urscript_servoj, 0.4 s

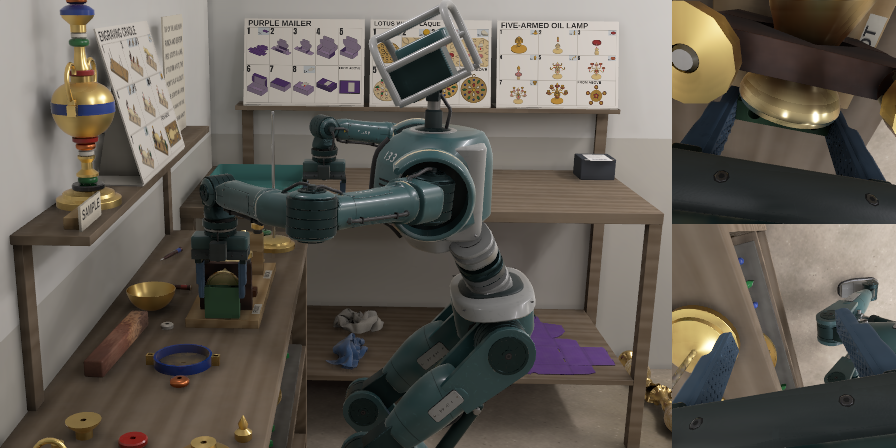R joints 106 99 -95 131 -86 100 122, 280 -400 860, -1 -1 -100, -100 -1 1, 84. L joints 95 49 -95 103 -87 87 144, 460 221 826, 0 -1 -100, -100 -1 0, 70. Torso joints 253. Base. Camera 180 1933 1420, 3 -97 -25, -100 -3 1
servoj([1.8419, 1.7348, -1.6643, 2.2843, -1.4933, 1.7434, 2.1232]) # right
rq_move(61) # right
servoj([1.6581, 0.8636, -1.6651, 1.8028, -1.5196, 1.5263, 2.5131]) # left
rq_move(94) # left
set_torso([0.253])
set_base([0.000, 0.000, 0.0000])

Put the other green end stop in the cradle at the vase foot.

servoj([1.6557, 0.8633, -1.6659, 1.8029, -1.5221, 1.5243, 2.5132]) # left
rq_move(61) # left
set_base([0.000, 0.000, -0.0004])
